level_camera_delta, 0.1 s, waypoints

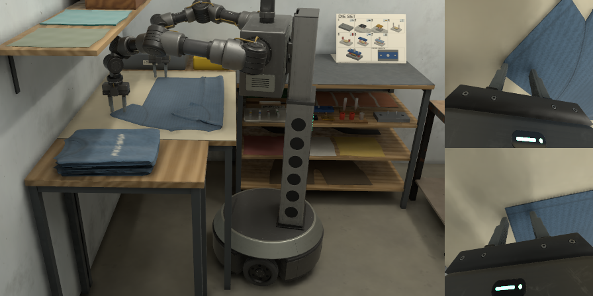R -333 777 2411, 0 100 0, 100 0 -3, 45. L -463 776 1918, 0 100 0, 100 0 -3, 45. Base. Camera 803, 0 45 89, 100 0 0

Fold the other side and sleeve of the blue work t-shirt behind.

R502508500500500501500 L500508500500500501500 B500500500
